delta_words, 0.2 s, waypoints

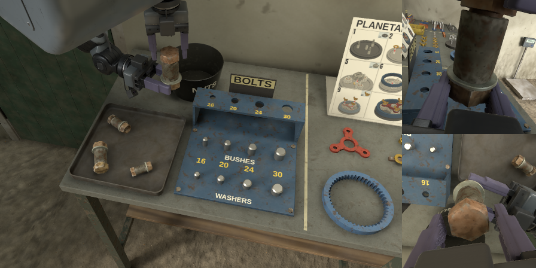R -74 516 667, 0 100 0, -99 0 -10, 63. L -76 618 667, 89 1 -45, -45 0 -89, 44. Base. Camera 804, 1 78 62, 100 -1 0

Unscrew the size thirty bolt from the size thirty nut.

R up 1 away 1 cw 27 L up 2 away 1 tipaway 0 close 10 B500500500
